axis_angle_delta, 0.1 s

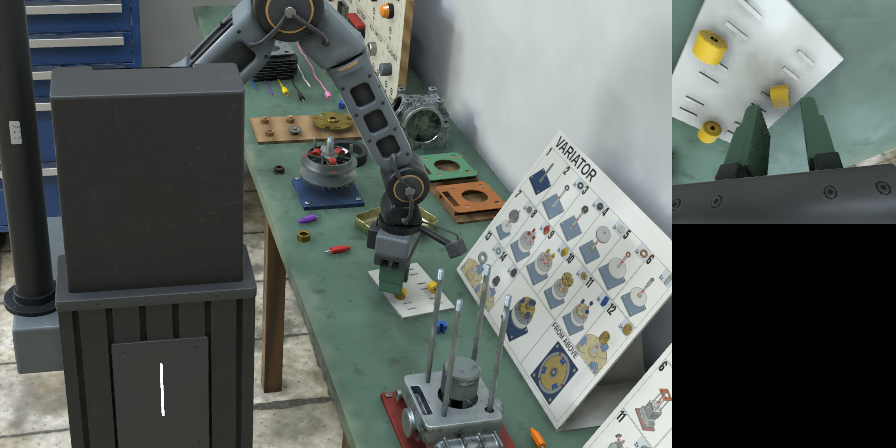R 18 -391 39, 0 1 -100, -87 49 0, 30. Base. Camera -1316 40 946, 84 -21 -50, -21 -98 6

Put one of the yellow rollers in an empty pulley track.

position: 0.0 0.0 -0.9
base: 0.0 0.0 0.0
